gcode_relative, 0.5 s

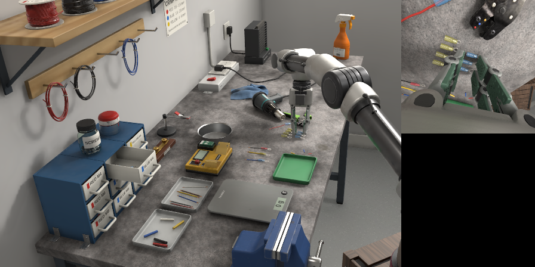R 162 -787 927, 17 22 -96, -79 62 0, 25. Camera 1026 499 1737, -31 -83 -47, -92 39 -8

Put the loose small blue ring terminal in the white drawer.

G91 G1 X-0.2 Y0.3 Z-3.0 A0.0 B0.0 C0.0 S0.0
